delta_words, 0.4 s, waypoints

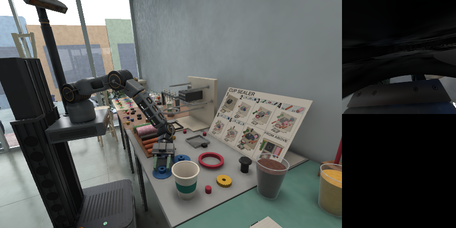R -67 425 570, -10 48 -87, 99 1 -11, 44. Base. Camera 452, -2 32 95, 100 7 0

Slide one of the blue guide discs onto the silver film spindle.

R right 0 close 22
